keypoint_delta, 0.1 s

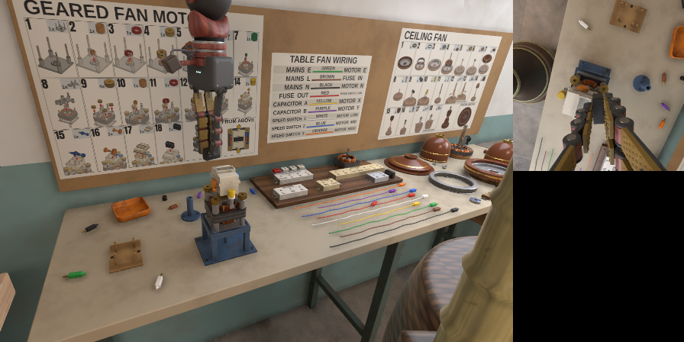R -89 200 579, -1 100 0, -69 0 72, 14. Camera 459, 2 41 91, 100 -4 0

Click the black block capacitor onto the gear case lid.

R522505491487499507515500494
